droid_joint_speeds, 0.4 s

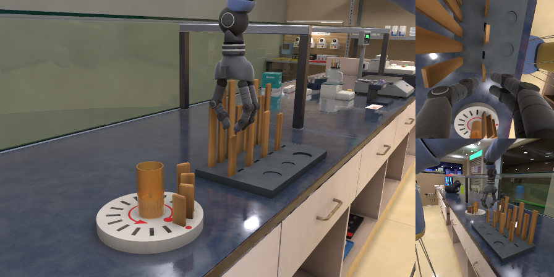R joints 121 25 -116 117 -66 22 7, 642 -47 177, -5 2 -100, -99 12 5, 22, tips 0 -23 177, 15 21 178, -15 21 179. Torso joints 615. Base. Camera 222 863 423, 46 -84 -28, -87 -48 2

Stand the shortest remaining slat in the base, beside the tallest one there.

[0.00, 0.01, -0.01, 0.01, 0.01, -0.01, -0.01, 0.86, 0.000, 0.000, 0.000, 0.000, 0.000, 0.000, 0.000, 0.000, 0.000, 0.000, 0.000, 0.000, 0.000]
